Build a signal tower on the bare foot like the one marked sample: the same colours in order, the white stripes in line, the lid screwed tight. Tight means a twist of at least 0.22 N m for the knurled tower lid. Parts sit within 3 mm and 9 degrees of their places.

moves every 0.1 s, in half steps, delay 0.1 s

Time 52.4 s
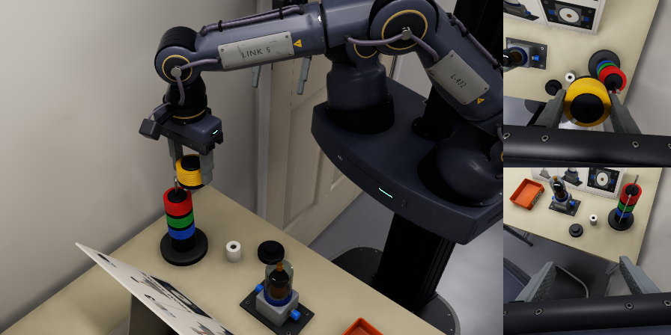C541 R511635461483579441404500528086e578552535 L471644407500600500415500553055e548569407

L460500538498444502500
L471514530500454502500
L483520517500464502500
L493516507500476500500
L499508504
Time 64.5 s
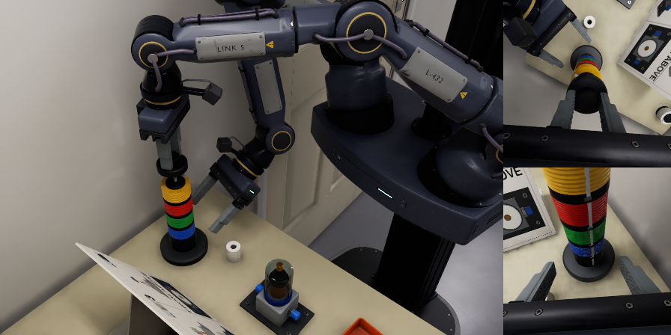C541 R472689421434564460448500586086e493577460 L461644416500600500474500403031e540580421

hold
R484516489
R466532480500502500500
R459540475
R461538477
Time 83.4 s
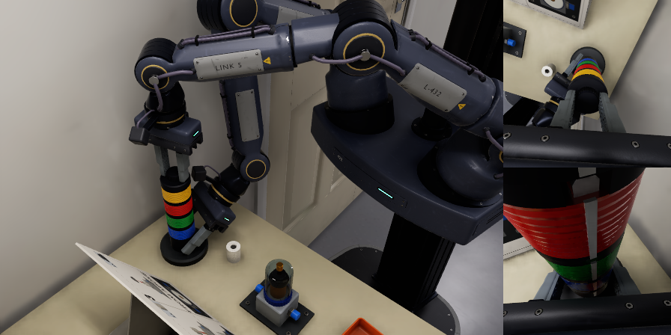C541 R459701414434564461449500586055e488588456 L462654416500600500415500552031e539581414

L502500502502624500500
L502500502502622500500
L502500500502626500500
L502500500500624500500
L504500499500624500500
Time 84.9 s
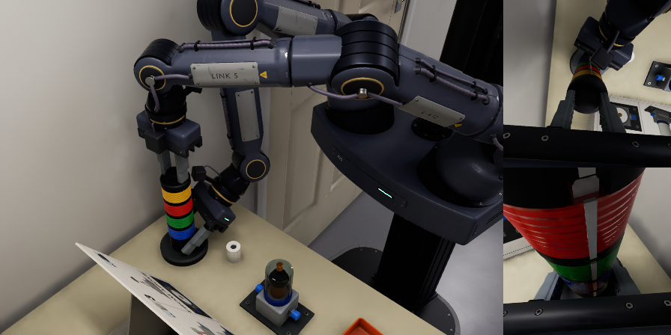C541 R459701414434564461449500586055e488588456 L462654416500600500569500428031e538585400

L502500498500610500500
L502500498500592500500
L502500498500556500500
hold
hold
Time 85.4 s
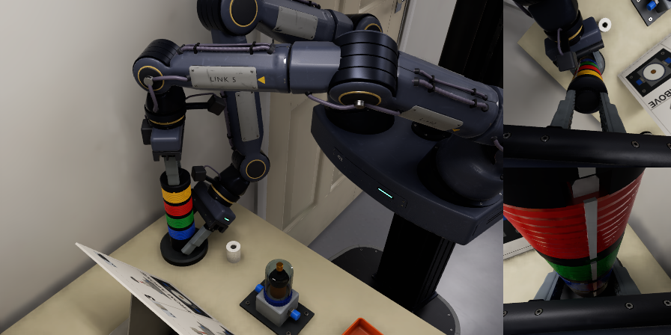C541 R459701414434564461449500586055e488588456 L462654416500600501501501400031e538587398

hold
L502500498500500500512
hold
hold
hold
hold
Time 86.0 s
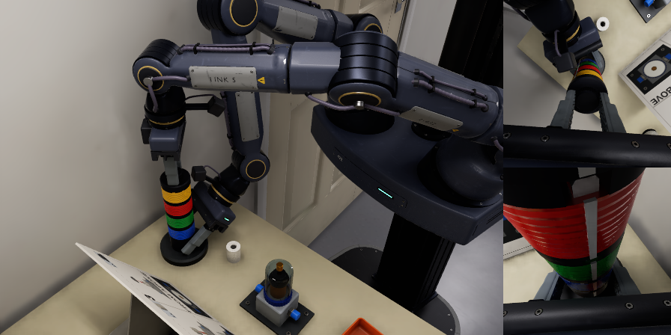C541 R459701414434564461449500586055e488588456 L462654416500600501500501400031e538587398

hold
L502496502500478500500
L502496502498440500500
L502498502498408500500
L502498500500388500500
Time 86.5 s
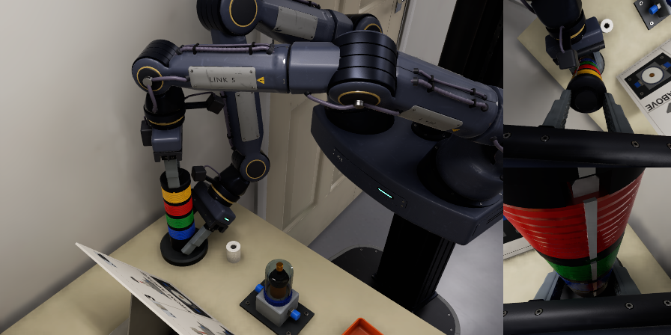C541 R459701414434564461449500586055e488588456 L462654415500600500518500402043e538586399

L502498500500380502500
L502498500500376502500
L504500501500376500500
L504500499500374500500
L502498500500376500500
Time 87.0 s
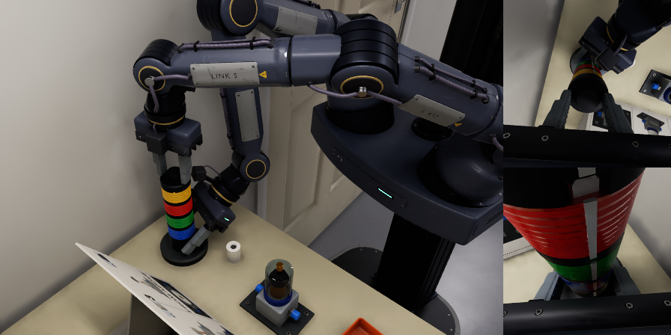C541 R459701414434564461449500586055e488588456 L462654415500600500594500466043e538584402

L502498500500374500500
L504500499500374500500
L504500501500376500500
L504498499500378500500
L502498500500378500500
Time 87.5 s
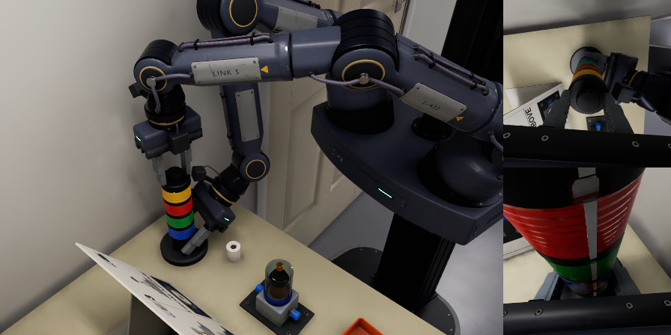C541 R459701414434564461449500586055e488588456 L462654415500600500573500569043e539582406

L502498500500376500500
L502498502500376500500
L504500499500376500500
L504500499500378500500
L504500499500374500500
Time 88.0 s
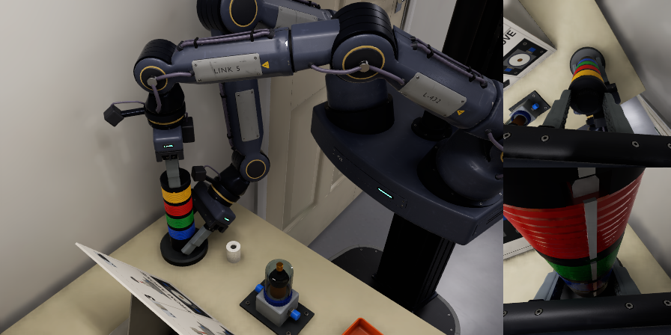C541 R459701414434564461449500586055e488588456 L462654415500600500473500596043e539582410

L502498500500376500500
L502498500500378500500
L502498500500378500500
L504498499500384500500
L504498501500400500500
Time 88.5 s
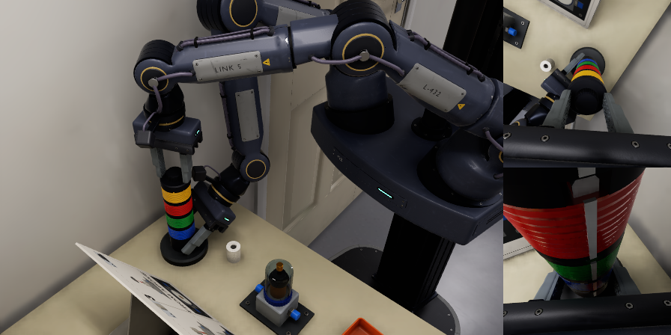C541 R459701414434564461449500586055e488588456 L462654415501600500400501509043e539582415

L502498500498428500500
L502500500498462500500
hold
hold
hold
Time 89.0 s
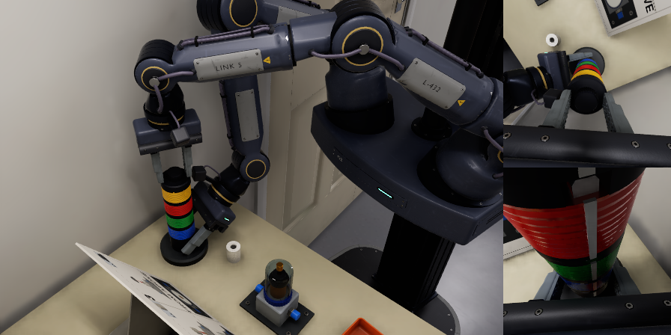C541 R459701414434564461449500586055e488588456 L462654416501600500406500467043e539582417

hold
L504498499500500502460
L504498499500500502460
L502498500500500500460
hold
hold
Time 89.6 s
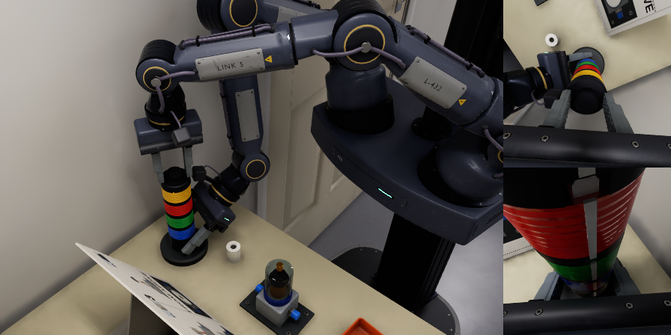C541 R459701414434564461449500586055e488588456 L462654415500600500406500467043e539581417

L502498500500500502469
L502498500500506502500
L502498500500540500500
L500498500500576500500
L500498500500604500500
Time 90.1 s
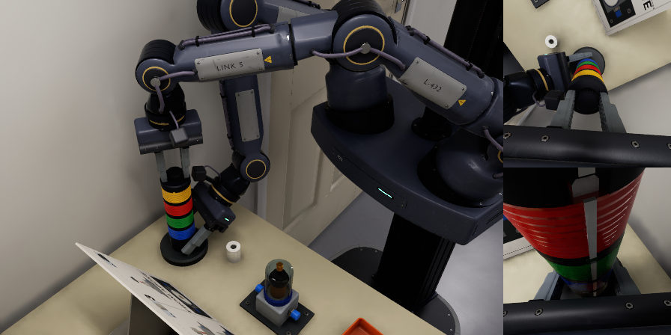C541 R459701414434564461449500586055e488588456 L462654416500600500403500477031e539581416

L502498500500618500500
L502500500500622500500
L502500500502624500500
L502498500502624500500
L502498500500622500500
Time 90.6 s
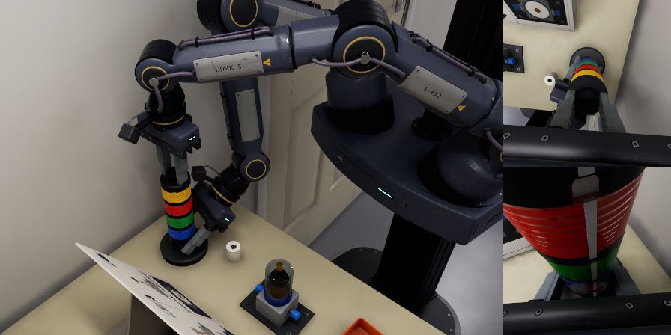C541 R459701414434564461449500586055e488588456 L462654416500600500437500578031e539582411

L502498500500622500500
L502500500500624500500
L502500500500624500500
L502500500500626500500
L502500500500622500500
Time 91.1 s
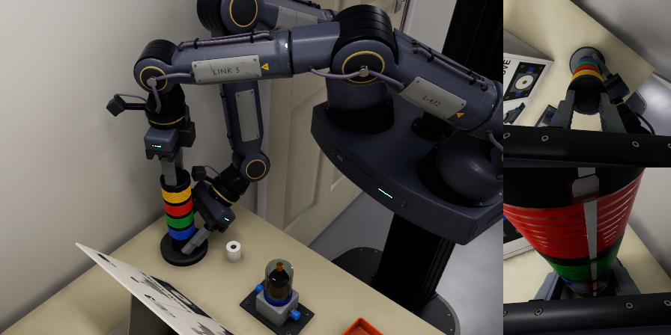C541 R459701414434564461449500586055e488588456 L462654416500600500530500595031e539582408

L502500500500624500500
L502500500500624500500
L502500500500626500500
L502500500500624500500
L502500500500624500500
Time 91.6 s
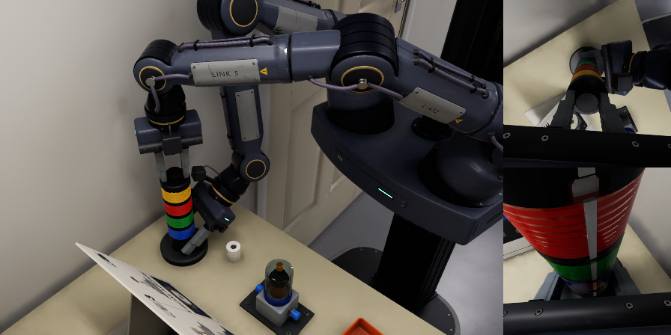C541 R459701414434564461449500586055e488588456 L462654416500600500599500517031e538584404

L502500500500624500500
L504500499500622500500
L502500500500622500500
L502500500500620500500
L502500500500610500500
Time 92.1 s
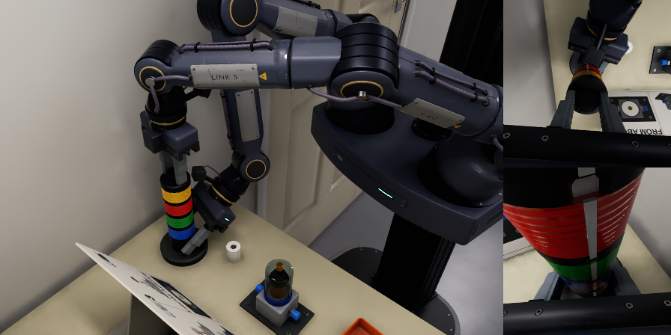C541 R459701414434564461449500586055e488588456 L462655416500600500561500421031e538585400

L502500500500592500500
L502500500500556500500
L502500500500520500500
hold
hold
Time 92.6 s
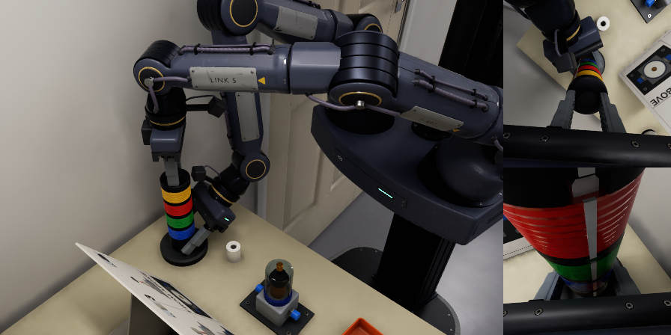C541 R459701414434564461449500586055e488588456 L462655416500600500501500400031e538586398

L502500500500500500540
L502500500500500500540
L502500500500500500540
L502500500500498500539
hold
hold
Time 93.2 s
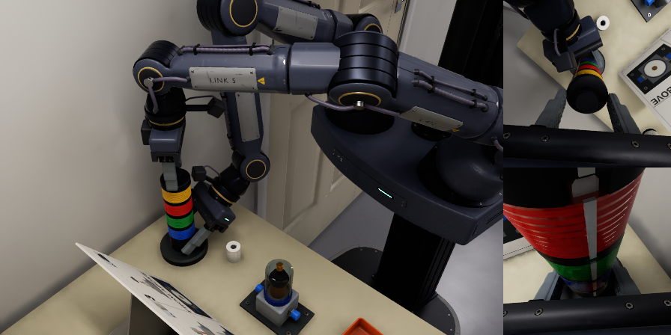C541 R459701414434564461449500586055e488588456 L462655415500600500500500400062e538587398

L504498501500494500500
L504498501500462500500
L502498500500426500500
L502500500500398500500
L502500500500386500500
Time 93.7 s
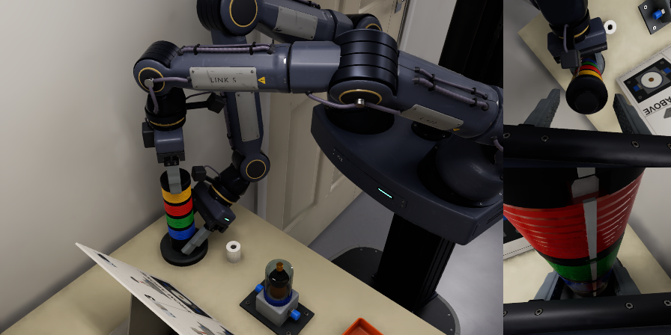C541 R459701414434564461449500586055e488588456 L462655415500600500534500406072e538586399

L504500501500380500500
L502500502500380500500
L502502500500380500500
L502502500500380500500
L504500501500380500500
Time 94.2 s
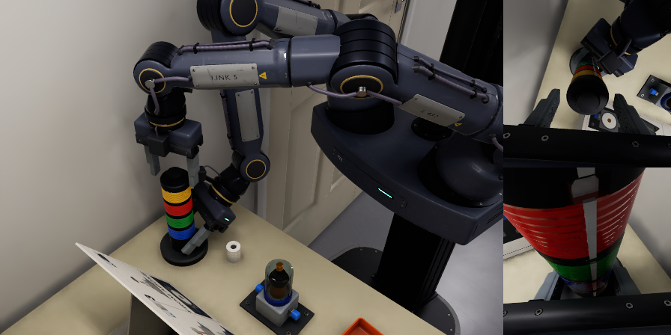C541 R459701414434564461449500586055e488588456 L462655415500600500596500473072e538584402

L504500501500382500500
L504500499500382500500
L502502500500378500500
L502502500500380500500
L502502500500380500500
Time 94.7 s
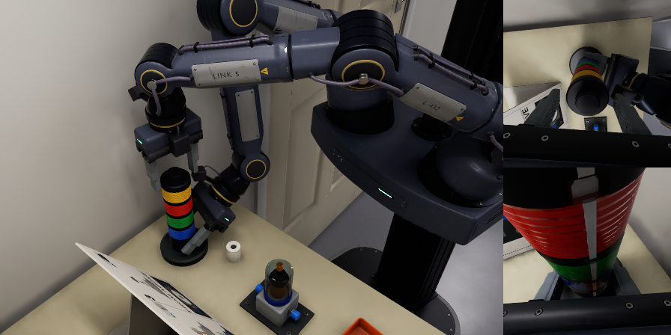C541 R459701414434564461449500586055e488588456 L462656415500600500571500571072e539583406

L504500501500380500500
L504500501500380500500
L504500499500380500500
L502500500500380500500
L502500500500378500500
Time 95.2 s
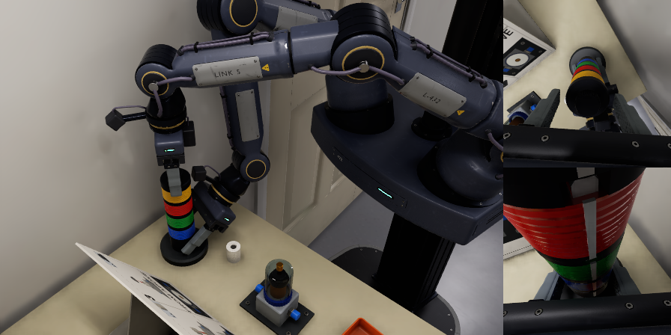C541 R459701414434564461449500586055e488588456 L462657416500600500463500593072e539582411

L502500500500382500500
L502500500500382500500
L502500500500380500500
L504502499500378500500
L504502501500378500500
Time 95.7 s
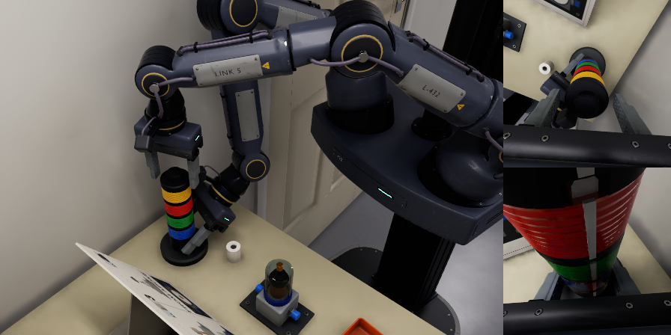C541 R459701414434564461449500586055e488588456 L462657415501600500403501524072e538583415

L502502502500380500500
L502500500500382502500
L502500500498392502500
L504498499500414500500
L502500500500448500500
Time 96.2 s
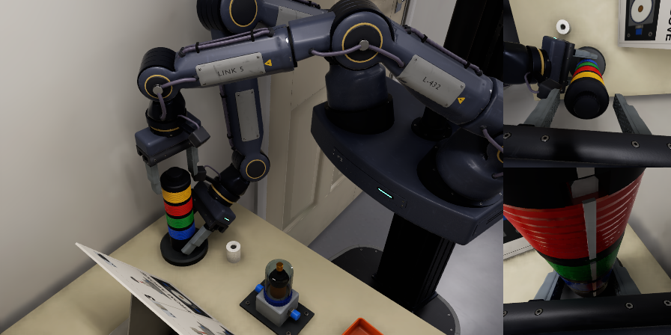C541 R459701414434564461449500586055e488588456 L462657416500600500430500429072e539582419

hold
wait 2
L504498499500500500460
L504498499500500500460
L504498499500500500460
hold
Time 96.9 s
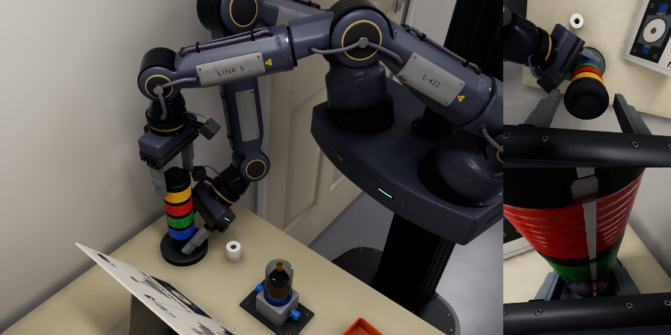C541 R459701414434564461449500586055e488588456 L462658415500600500448500414072e539583420

hold
L502498500500500500460
L502498500500508500490
L502498500500540500490
L502498500500576500490
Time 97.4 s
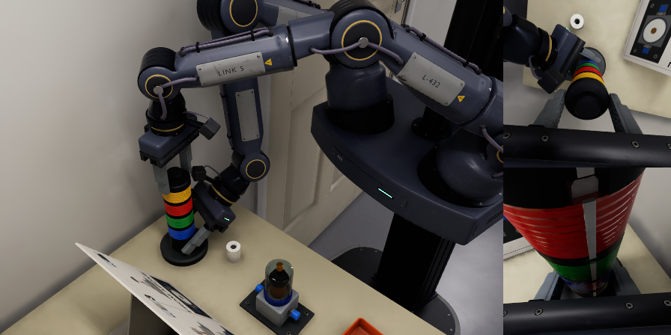C541 R459701414434564461449500586055e488588456 L462658416500600500447500415057e539583420

L502498500500604500500
L500498500500618500500
L500498500502624500500
L502498500502622500500
L502500500502622500500
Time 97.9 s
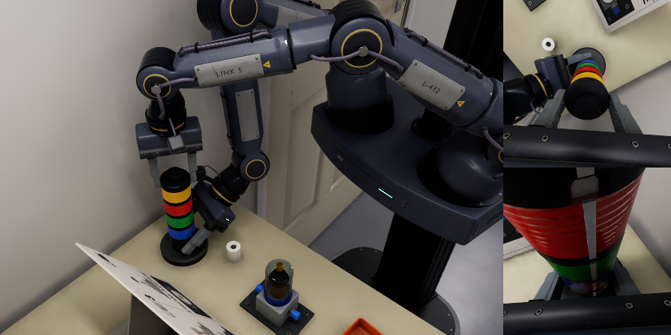C541 R459701414434564461449500586055e488588456 L462658416501600500401500488057e538583416

L502500500500624500500
L502500500500622500500
L502500500500626500500
L502500500500622500500
L502500500500622500500
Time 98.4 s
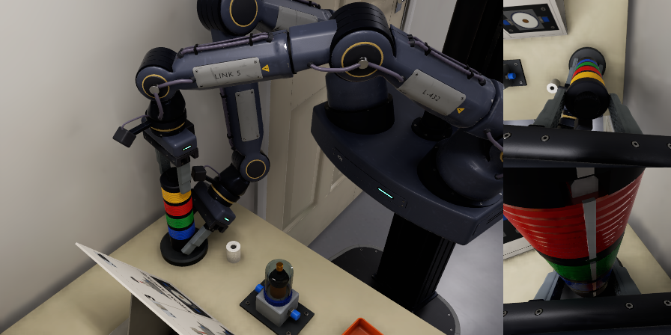C541 R459701414434564461449500586055e488588456 L462658416500600500453500588057e538583411

L502500500500624500500
L502500500500626500500
L502500500500622500500
L502500500500624500500
L502500500500624500500
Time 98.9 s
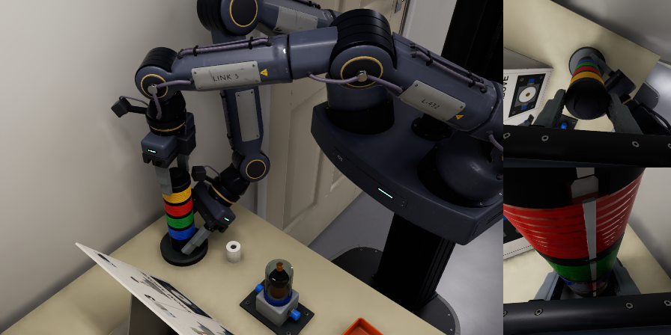C541 R459701414434564461449500586055e488588456 L462658416500600500547500588057e538584407

L502500500500626500500
L502500500500624500500
L502500500502622500500
L502500500502626500500
L504500499500624500500
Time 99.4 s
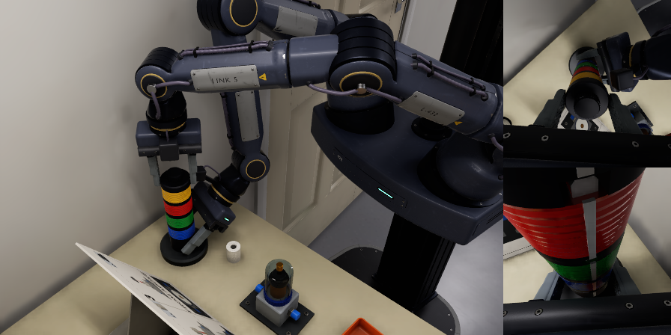C541 R459701414434564461449500586055e488588456 L462658416500600500599500488057e538585402

L504500499500608500500
L502500500500590500500
L502500500500554500500
L502500500500522500500
hold
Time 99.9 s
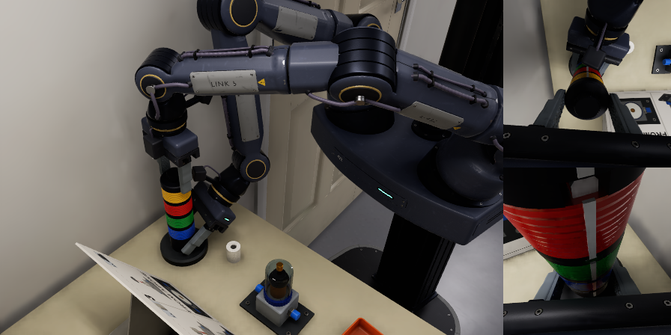C541 R459701414434564461449500586055e488588456 L462658416500600500565500424057e538586400

hold
L502500500500522500500
L502500500500542500500
L502500500500552500500
L502500500500546500500
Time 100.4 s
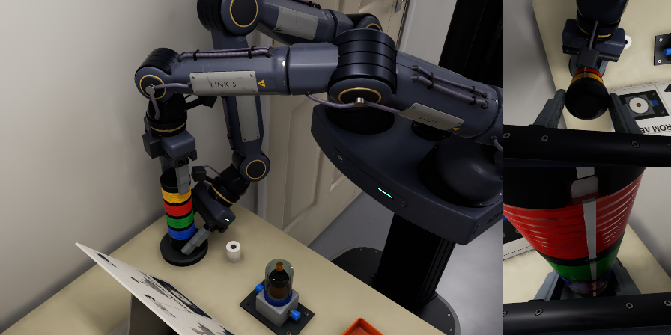C541 R459701414434564461449500586055e489588456 L462658416500600500550500414057e538587399

L502500500500530500500
hold
hold
L504500499500524500500
L504500499500544500500
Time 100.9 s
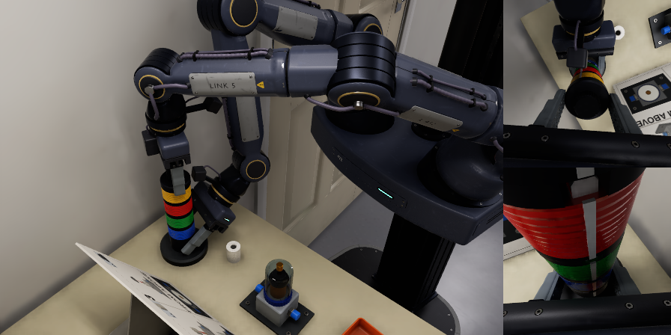C541 R459701414434564461449500586055e489588456 L462658416500600500535500406057e538587399

L504500499500552500500
L504500499500548500500
L502498500500530500500
L502498500500514500500
hold
